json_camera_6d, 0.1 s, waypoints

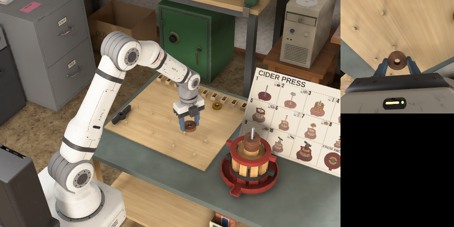R 75 45 1831, 5 76 65, 89 -34 32, 53. Base. Camera 1303, -5 -76 -65
{"arm": {"position": [0.075, 0.045, 1.831], "rotation": [-0.459, -0.560, 0.689, 0.887, -0.335, 0.318], "gripper": 0.053}, "base": [0.000, 0.000, 0.000]}

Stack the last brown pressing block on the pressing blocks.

{"arm": {"position": [0.106, 0.035, 1.783], "rotation": [-0.444, -0.563, 0.697, 0.894, -0.327, 0.305], "gripper": 0.043}, "base": [0.000, 0.000, 0.000]}
